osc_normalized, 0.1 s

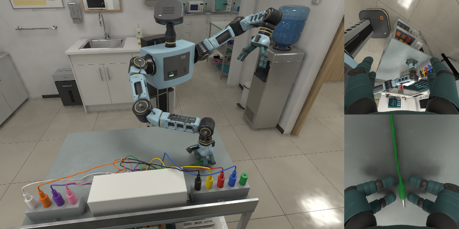R 558 -180 -7, 0 0 -100, -97 24 0, 20, tips 19 -18 109, 19 18 109, -19 18 109, -19 -18 109. L 452 228 386, -1 -41 -91, 100 -3 0, 112, tips 19 66 131, 19 -66 131, -19 -66 131, -19 66 131. Base. Camera 991 -684 734, -66 49 -57, 60 80 -1

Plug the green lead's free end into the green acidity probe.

[0.000, 0.000, 0.000, 0.000, 0.000, 0.000, 0.64, 0.000, 0.000, 0.000, 0.000, 0.000, 0.000, 0.000, 0.000, 0.000, 0.000, 0.000, 0.000, 0.000, 0.000, 0.000, 0.000, 0.000, 0.000, -1.00, 0.000, 0.000, 0.000, 0.000, 0.000, 0.000, 0.000, 0.000, 0.000, 0.000, 0.000, 0.000, 0.000, 0.000, 0.000]
